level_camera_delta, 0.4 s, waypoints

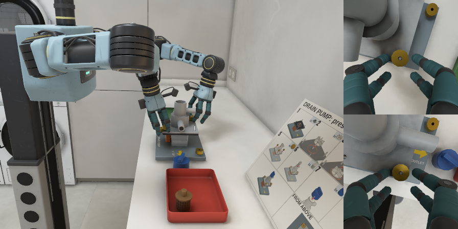R -26 358 863, 24 97 8, 30 0 -95, 36, tips 18 -26 131, 19 27 131, -19 26 131, -19 -26 131. L 112 359 984, -25 97 -7, -30 0 95, 36, tips 19 26 131, 19 -26 131, -19 -25 131, -19 26 131. Base. Camera 463, 1 34 94, 100 -4 0

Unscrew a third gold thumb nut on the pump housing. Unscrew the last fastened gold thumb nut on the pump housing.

R500500500500500500478t500509500i500493500m500493500r500507500 L500501500499500499470t500491500i500509500m500508500r500492500 B500500500
